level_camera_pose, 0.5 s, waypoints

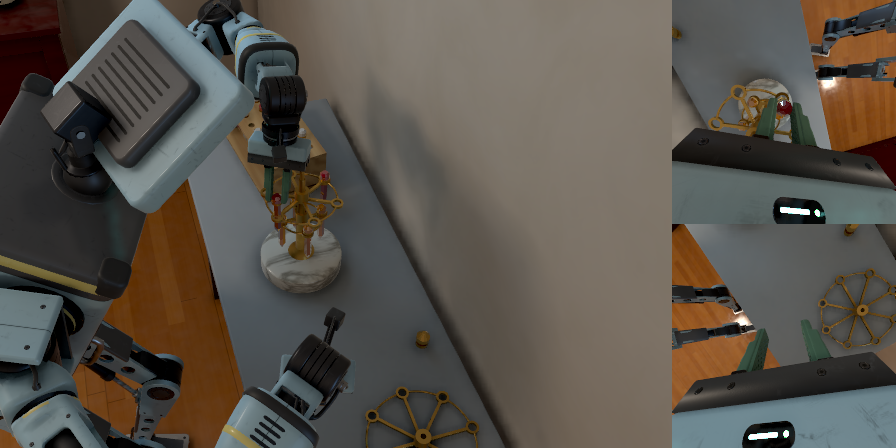R 15 1000 561, 2 90 43, 100 1 -6, 46. L -73 949 934, -5 96 -26, -98 0 20, 20. Base. Camera 1220, 3 74 67, 100 -5 0
R504750390502590543600501494046 L482737483495596474402500520020 B500500500

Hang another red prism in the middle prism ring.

L481747484495596474402500520033
